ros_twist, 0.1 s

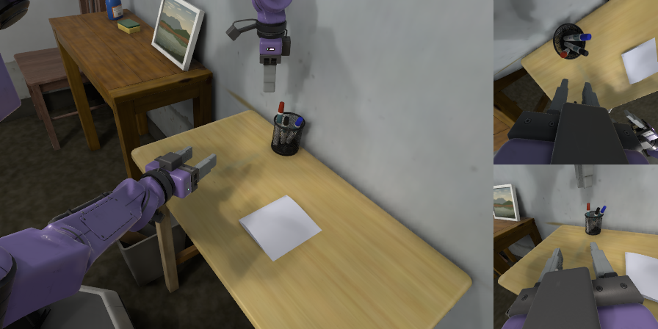R 428 257 129, 35 92 -16, 93 -34 10, 55. L 555 472 222, 8 1 -100, 10 -100 0, 30. Camera 585 -304 618, -7 75 -66, 99 15 7

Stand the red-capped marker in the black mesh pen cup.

finished: true
